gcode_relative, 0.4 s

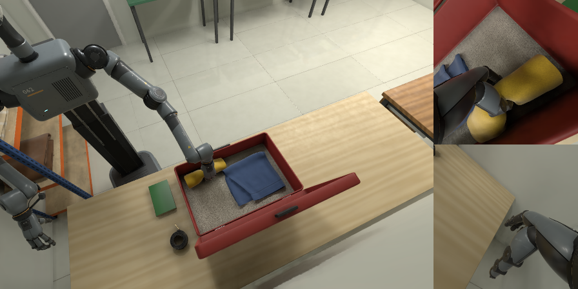R 471 -353 143, 0 0 -100, 99 -15 0, 96, tips 16 -11 122, 29 104 124, 6 105 125, -18 104 121. L 574 419 42, -46 7 -89, -87 14 46, 12, tips 17 -34 123, 25 -62 124, 6 -63 124, -14 -60 122. Base. Camera 1069 225 1172, -46 26 -85, 55 84 -4

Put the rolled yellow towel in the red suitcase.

T2 G91 G1 X-0.4 Y-0.3 Z-2.6 A0.0 B0.0 C0.0 S0.0
T2 M100 (thumb) 0.1 2.7 1.4
T2 M100 (index) -0.1 -1.5 1.1
